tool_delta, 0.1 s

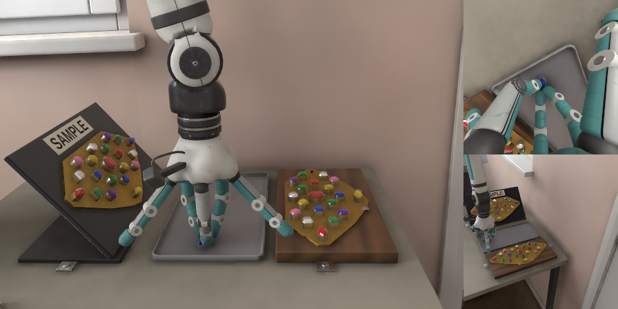R -53 333 654, 0 100 0, -2 0 100, 6, tips 0 -11 147, 112 -36 130, 8 8 147, -7 8 147, -113 -37 129. Base. Camera 1100, -2 31 95, 100 5 0

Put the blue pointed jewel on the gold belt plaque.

R499498488500500511511t500493499i502499498m501507499r497507499l500500500
